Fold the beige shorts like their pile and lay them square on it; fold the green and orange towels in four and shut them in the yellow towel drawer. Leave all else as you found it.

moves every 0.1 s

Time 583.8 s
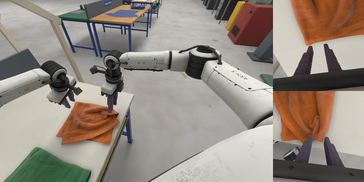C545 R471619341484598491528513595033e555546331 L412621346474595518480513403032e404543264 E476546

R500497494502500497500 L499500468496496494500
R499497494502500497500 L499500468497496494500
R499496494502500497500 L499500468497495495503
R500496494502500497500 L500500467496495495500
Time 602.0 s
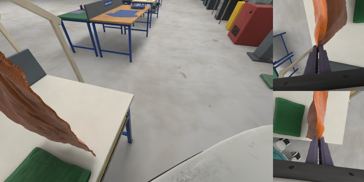C545 R454514287477593528528479594005e534477298 L395514304506586551475550417004e380510219 E476546

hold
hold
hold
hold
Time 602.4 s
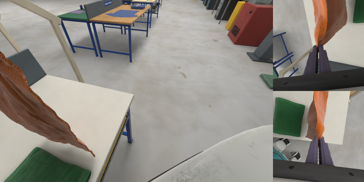C545 R454514287477593528528479594005e534477298 L395514304506586551475550417004e380510219 E476546

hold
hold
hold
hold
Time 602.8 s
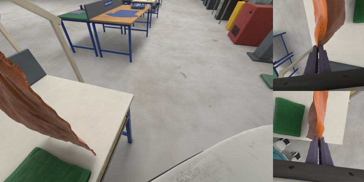C545 R454514287477593528528479594005e534477298 L395514304506586551475550417004e380510219 E476546

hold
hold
R501508500500501501500 L500508500
R502516499 L500517500
